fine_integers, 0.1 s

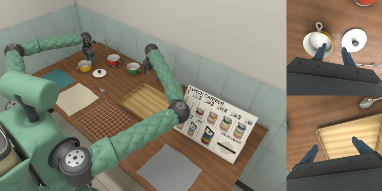R 878 41 949, 0 0 -100, 0 -100 0, 110. L 776 614 875, 1 0 -100, -6 -100 0, 50. Base. Camera -102 -771 1931, 55 49 -68, 67 -75 -1
87840,4088,94887,31392,-3,-17,11000,77637,61409,87459,31376,-865,96,5024,0,0,0

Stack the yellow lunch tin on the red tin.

87824,4094,94901,31390,-4,-33,11000,76406,61650,86747,31380,-44,85,5024,-3,-1,-1
